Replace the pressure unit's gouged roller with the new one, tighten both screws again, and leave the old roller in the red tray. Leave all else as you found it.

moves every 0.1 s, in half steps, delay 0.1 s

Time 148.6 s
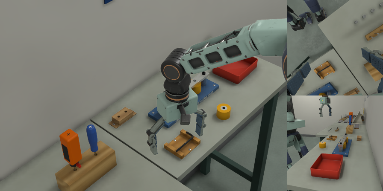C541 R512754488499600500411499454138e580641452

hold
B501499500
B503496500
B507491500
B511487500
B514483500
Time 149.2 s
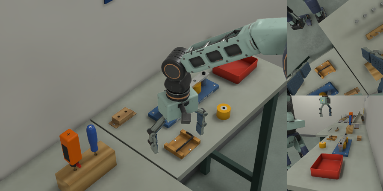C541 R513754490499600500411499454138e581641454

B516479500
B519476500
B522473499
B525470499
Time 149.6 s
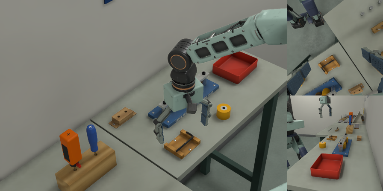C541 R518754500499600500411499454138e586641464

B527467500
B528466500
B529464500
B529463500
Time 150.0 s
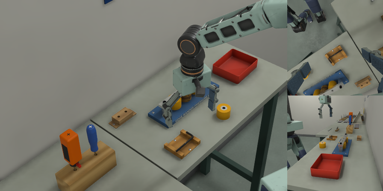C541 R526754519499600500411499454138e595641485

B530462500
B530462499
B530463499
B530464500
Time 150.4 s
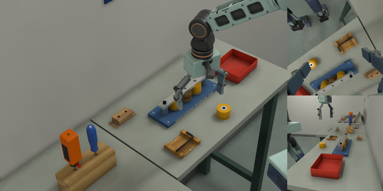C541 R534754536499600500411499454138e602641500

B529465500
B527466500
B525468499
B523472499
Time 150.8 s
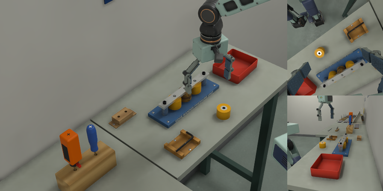C541 R542754555499600500411499455138e610641518

B521475500
B518477500
B515481500
B512485500
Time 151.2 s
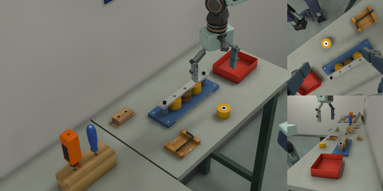C541 R548754568499600500411499455138e616641532

B509489500
B506493500
hold
hold
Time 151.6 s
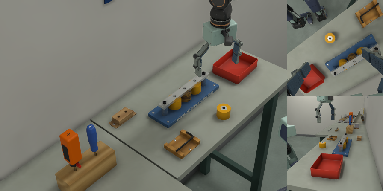C541 R551754574499600500411499455138e619641538

hold
hold
hold
R495502496501496498460
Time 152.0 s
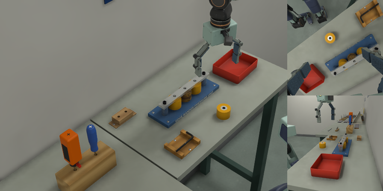C541 R551754574499600500411499455138e619641538

R487504488503488497460
R478508480506480496460
R469512475509474495460
R464514471511468494460
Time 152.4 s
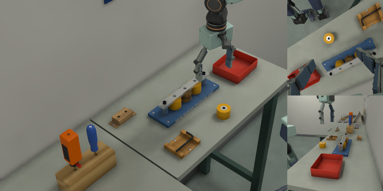C541 R548755571502600503416503445108e617641538

R461514469511466494460
R461514467511466494460
R461514467511466494460
R460514467511464494460
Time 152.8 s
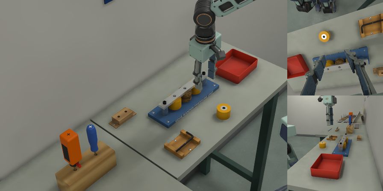C541 R539758564505599513434513426050e610643537

R462514470509466493471
R461514467509466493500
R461516467511466494500
R461514467510466496500
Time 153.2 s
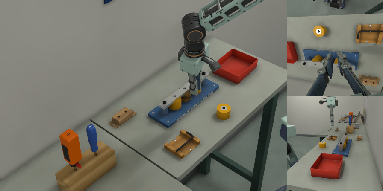C541 R531761557506597522456522413014e602646536

R463514468510466496500
R468514466511466494500
R479514461511466494500
R488512459511464494500
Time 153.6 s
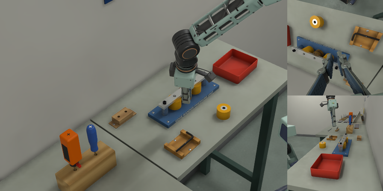C541 R524765550504595531481531407014e595650533

R498512456511464494500
R503514454511466494500
R503514454509466493500
R503514454509466493500
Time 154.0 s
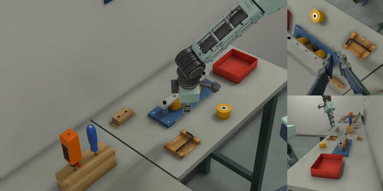C541 R523768540499592539507539408014e593651528

R502514453511466494500
R501514453511466494500
R503512454509466493500
R503512454509466493500
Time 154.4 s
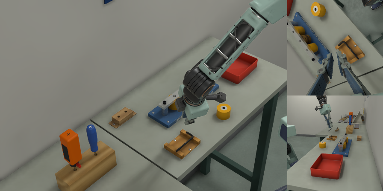C541 R524771530493589546533546417014e591651523

R503514454511466494500
R501516453511466494500
R502518458509468495500
R500528472506476496500
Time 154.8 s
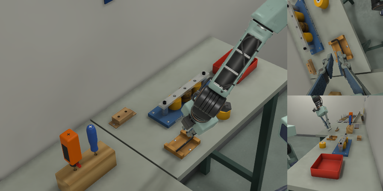C541 R525774520484585550555549433014e590653518

R498538488503484497500
R495548502
R493550512500498500500
R495538513
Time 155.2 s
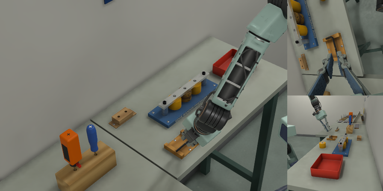C541 R524783518481584550562550440014e586656515

R499524508500500500500
R500510504
hold
R500500500
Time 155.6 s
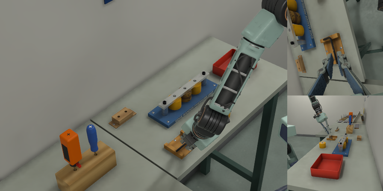C541 R524787519481584550563550440014e582659514

hold
R500500500
R499506504
R496512509
R494518515501500498500
R494522519
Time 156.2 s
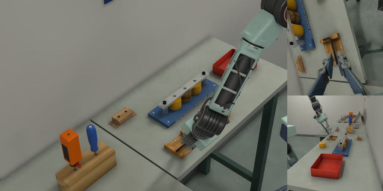C541 R523789520481584550562550440014e581660514

R495524517
R497522514
R497514507
R499508504
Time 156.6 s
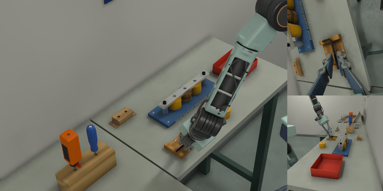C541 R522793524482584551563550440014e578663515

hold
R499500502
R499500502500500500486
hold
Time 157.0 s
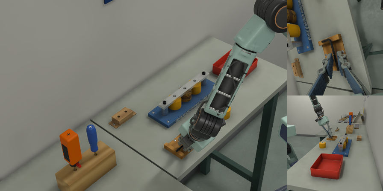C541 R522794524481584551563550440014e577663515

hold
hold
hold
hold
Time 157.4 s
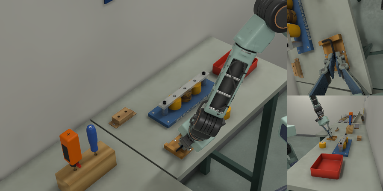C541 R522795525482584551563550440005e577663515

hold
hold
R500492500
R502484501
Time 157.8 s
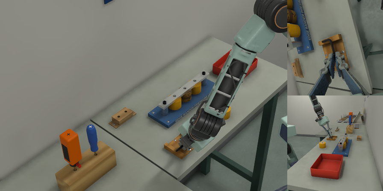C541 R522795525482584551563550440005e577663515

R505474509496506500500
R506466517491512501500
R510466530486520503500
R513470538481526503500
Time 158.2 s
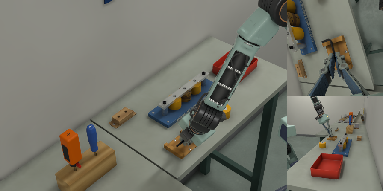C541 R523789526483586549560548436005e581659518

R515472543478528502500
R516472545478530502500
R516472545479530504500
R515472543479530504500
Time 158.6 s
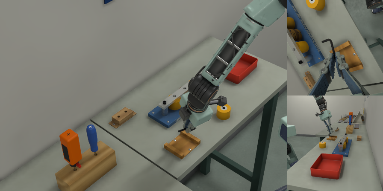C541 R526783535490592538543538418005e589653528

R515472543477530504500
R514472545477530504500
R516474545477530504500
R516472545480530503500
